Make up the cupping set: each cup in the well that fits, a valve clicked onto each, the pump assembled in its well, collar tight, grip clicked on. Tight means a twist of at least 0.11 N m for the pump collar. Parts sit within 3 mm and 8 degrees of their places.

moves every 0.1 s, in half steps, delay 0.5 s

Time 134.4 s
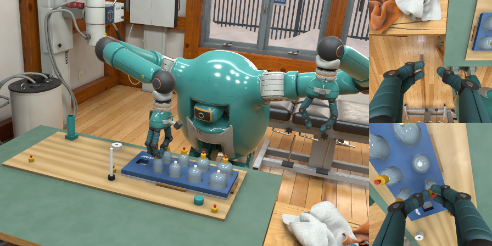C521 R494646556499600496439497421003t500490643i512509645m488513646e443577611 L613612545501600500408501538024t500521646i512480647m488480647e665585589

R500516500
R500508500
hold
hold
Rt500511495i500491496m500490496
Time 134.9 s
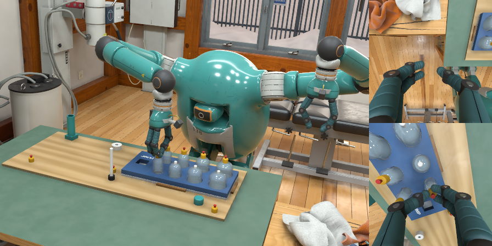C521 R494647556499600496439497421003t500490643i512509645m488513646e443577611 L613612545501600500408501538024t500521646i512480647m488480647e665585589

Rt500501500i500499500m500499500
Rt500499500i500501500m500501500
Rt500498500i500503500m500503500
Rt500497500i500504500m500504500
Rt500494500i500508500m500506500
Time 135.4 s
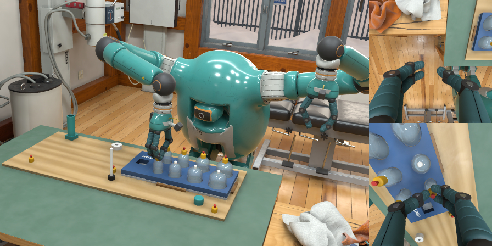C521 R494649556499600496439496421004t500490643i512509645m488513646e443578611 L613612545501600500408501538024t500521646i512480647m488480647e665585589

Rt500492501i500509501m500506501
Rt500494501m500504501
Ri500503501m500501501
hold
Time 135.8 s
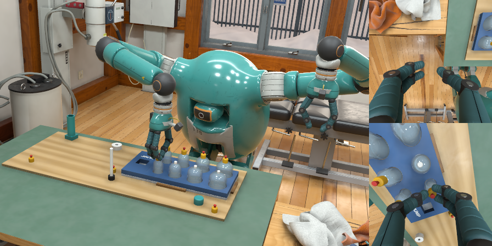C521 R494649556499600496439496421008t500487644i512511646m488514646e443578611 L613612545501600500408501538024t500521646i512480647m488480647e665585589

R494486501m500499500
R484466503
R458456505
R425460510
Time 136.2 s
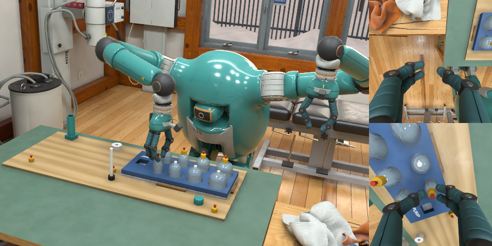C521 R494649556499600496439497421023t500480645i512519646m488521647e443578611 L613612545501600500408501538024t500521646i512480647m488480647e665585589

R403472514e448494553
R393488515502500500500e448500555
R391498515e450508553
R391506515502500500500e453514550
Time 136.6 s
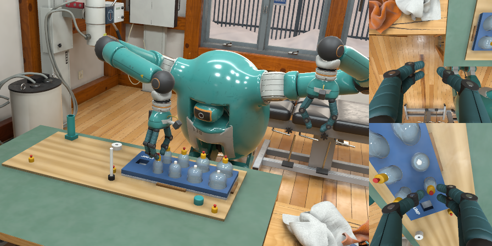C521 R492644557499600496439496421024t500479645i512520647m488520647e441576614 L613612545501600500408501538024t500521646i512480647m488480647e665585589

R393512515e459516547
R393514515502500500500e465516544
R393514515
R393518515
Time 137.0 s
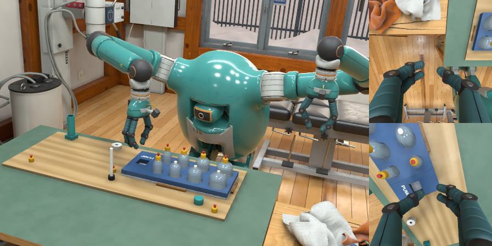C521 R474640559499600496439497421024t500479645i512520647m488520647e432575623 L613612545501600500408501538024t500521646i512480647m488480647e665585589

R393520515502500502500
R395520515
R395520515502500500500e486514525
R393522517e489512518
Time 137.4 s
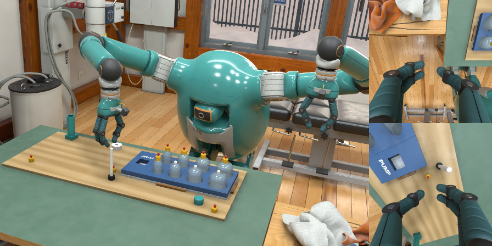C521 R450641563500600497439498421024t500479645i512520647m488520647e423579634 L613612545501600500408501538024t500521646i512480647m488480647e665585589

R395522517e490516512
R395526515e492518503
R397528515
R401532514502500500500
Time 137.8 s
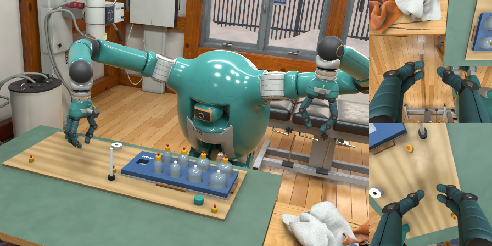C521 R424646567500600498439499421024t500479645i512520647m488520647e417584642 L613612545501600500408501538024t500521646i512480647m488480647e665585589

R417532511
R442532507
R470524505
R488510502
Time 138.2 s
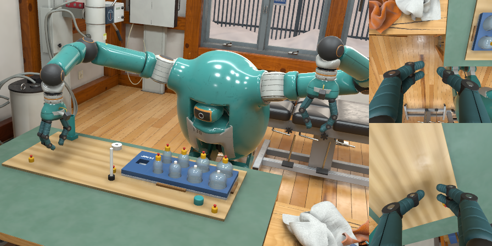C521 R404651570501600499439500421024t500479645i512520647m488520647e415587644 L613612545501600500408501538024t500521646i512480647m488480647e665585589

hold
hold
hold
R500514500
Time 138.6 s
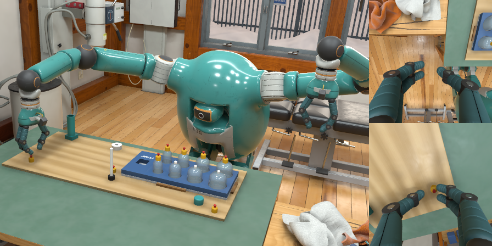C521 R385658572502600499439501421024t500479645i512520647m488520647e415594640 L613612545501600500408501538024t500521646i512480647m488480647e665585589

R500528498
R502530498
R502522498
R500512500
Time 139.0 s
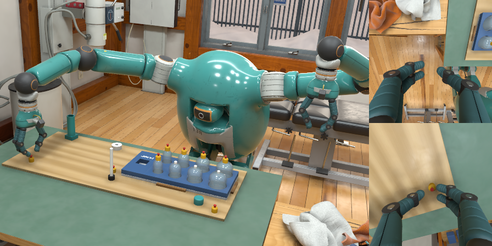C521 R384659572501600499439500421024t500479645i512520647m488520647e415594640 L613612545501600500408501538024t500521646i512480647m488480647e665585589

hold
hold
hold
Rt500504500i500495500m500494500
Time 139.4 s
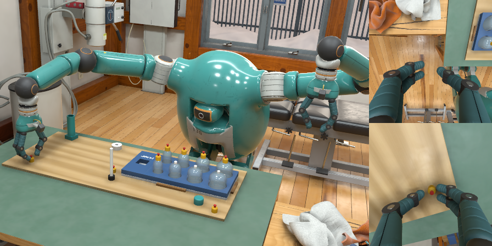C521 R384663572501600499439500421024t500479645i512520647m488520647e415596640 L613612545501600500408501538024t500521646i512480647m488480647e665585589

hold
Rt500504500i500495500m500494500
Rt500504501i500494500m500494500
Rt500504501i500495500m500495500
Rt500505500i500495500
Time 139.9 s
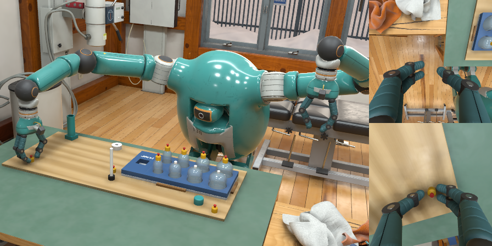C521 R384665572501600499439500421022t500480645i512519647m488519647e415596640 L613612545501600500408501538024t500521646i512480647m488480647e665585589

Rt500503499i500498499m500497499
Rt500506496i500495497m500495497
Rt500510495i500493496m500492496
Ri500493497
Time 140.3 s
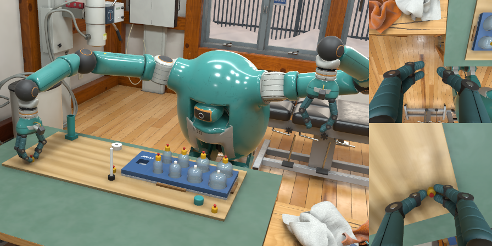C521 R384665572501600499439500421011t500485646i512513647m488512647e415596640 L613612545501600500408501538024t500521646i512480647m488480647e665585589

R504488499
R510466498i500493498
R530448495
R557440491500500502500e502462514
R579446487e505460515
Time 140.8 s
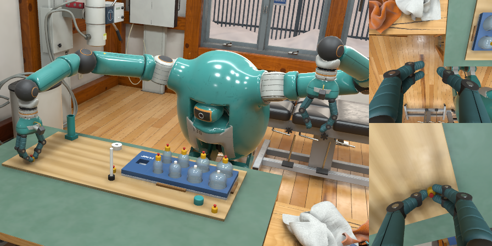C521 R384665572501600499439500421007t500487645i512511646m488510646e415596640 L613612545501600500408501538024t500521646i512480647m488480647e665585589

R592456483e508464509
R597466484500500500500
R599472484
R600474482498500498500
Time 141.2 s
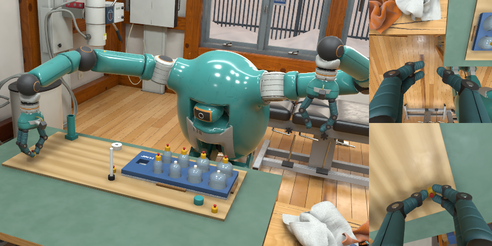C521 R387658572501600499439500421007t500487645i512511646m488510646e415593641 L613612545501600500408501538024t500521646i512480647m488480647e665585589

R600478482
R600480482e517480479
R603482483500500500500
R603482483
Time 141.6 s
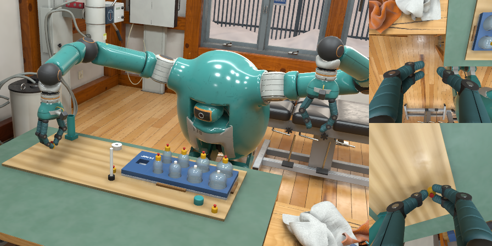C521 R409648568500600499439499421007t500487645i512511646m488510646e416585642 L613612545501600500408501538024t500521646i512480647m488480647e665585589

R603484483498500500500
R603486483e530482461
R602486482e536480458
R602488482e540480457
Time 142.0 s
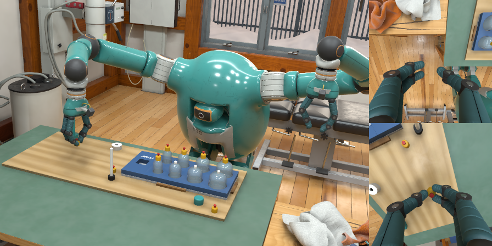C521 R428643565500600498439499421007t500487645i512511646m488510646e419582639 L613612545501600500408501538024t500521646i512480647m488480647e665585589

R603490483
R603490483498500500500
R603492483
R603494483
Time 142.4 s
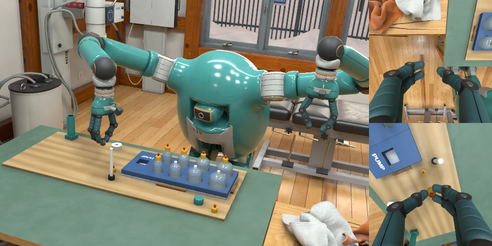C521 R451640561499600498439498421007t500487645i512511646m488510646e424578632 L613612545501600500408501538024t500521646i512480647m488480647e665585589

R605496483e563488453
R601504484498500500500i500492497e569490452
R599512484e566498457
R581520487e555508463
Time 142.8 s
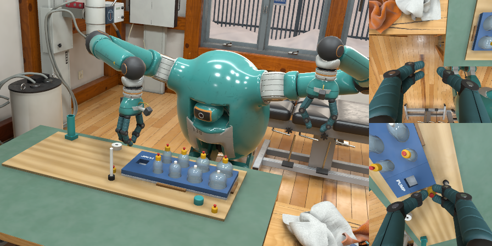C521 R476637557498600497439497421007t500487645i512511646m488510646e437574619 L613612545501600500408501538024t500521646i512480647m488480647e665585589

R551528492e535510476
R522526497
R508512499
R502502500
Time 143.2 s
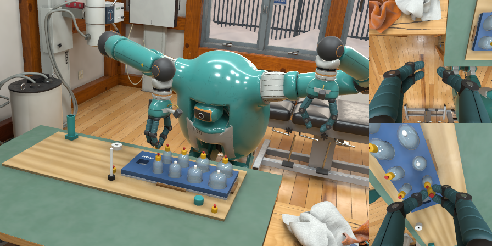C521 R498637553498600497439496421007t500487645i512511646m488510646e451573608 L613612545501600500408501538024t500521646i512480647m488480647e665585589

hold
hold
R498510500
R498522498502500498500
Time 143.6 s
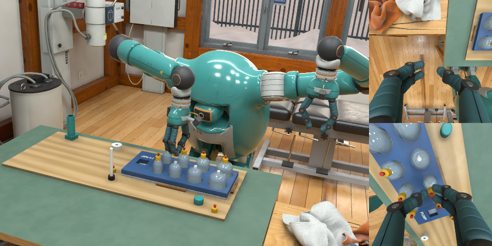C521 R508642552498600497439496421007t500487645i512511646m488510646e456575605 L613612545501600500408501538024t500521646i512480647m488480647e665585589

R498524498
R500520500
R500514500
R500510500
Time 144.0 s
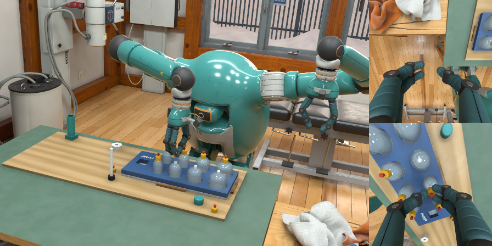C521 R508642551498600497439496421007t500487645i512511646m488510646e456575605 L613612545501600500408501538024t500521646i512480647m488480647e665585589

R500506500
hold
hold
hold
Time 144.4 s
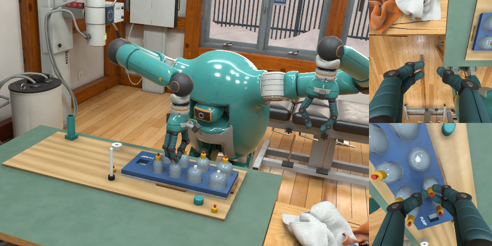C521 R508647551499600497439497421007t500487645i512511646m488510646e455578604 L613612545501600500408501538024t500521646i512480647m488480647e665585589

R500506500t500514493i500488494m500490496
R500512500t500519490i500484492m500486494
R500520500t500519490i500484492
R500530500t500520490i500483492m500484493
R500530500t500522489i500482491m500483493
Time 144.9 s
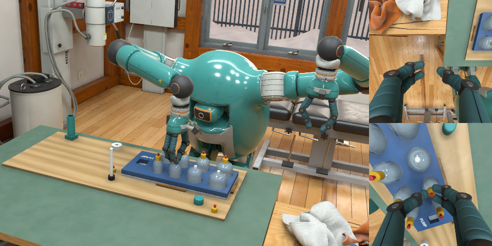C521 R508648551499600497439497421007t500487645i512511646m488510646e455578604 L613612545501600500408501538024t500521646i512480647m488480647e665585589

R500526500t500523488i500482492m500482492
R500512498
R500500498
R500490498
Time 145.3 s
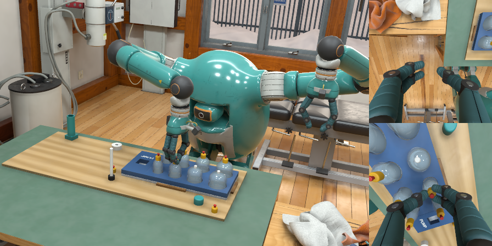C521 R508649551499600497439497421005t500488644i512510645m488510645e455578603 L613612546501600500408501538024t500521646i512480647m488480647e665585589

R500480500
R500482502
hold
hold
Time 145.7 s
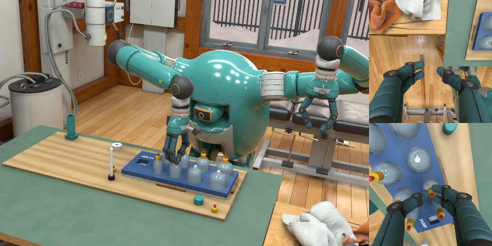C521 R508649551499600497439497421004t500488644i512510645m488509645e455579603 L613612546501600500408501538024t500521646i512480647m488480647e665585589

hold
R500510500
R500520500e504502497
R500516500
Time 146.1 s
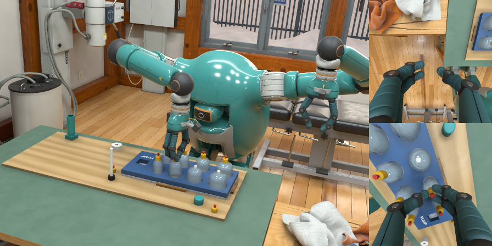C521 R508646551499600497439497421004t500489644i512510646m488510646e455578604 L613612546501600500408501538024t500521646i512480647m488480647e665585589

hold
hold
Rt500516492i500486494m500486494
Rt500506498i500495498m500495498
Rt500499500i500501500m500501500
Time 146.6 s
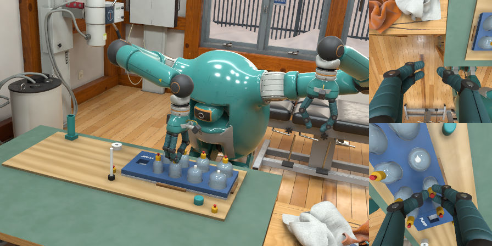C521 R508649551499600497439497421004t500489644i512510646m488510646e455578604 L613612545501600500408501538024t500521646i512480647m488480647e665585589

Rt500498500i500502500m500502500
Rt500498499i500503500m500503500
Rt500497500i500504500m500504500
Rt500493500i500508500m500509500
Rt500493501m500509500
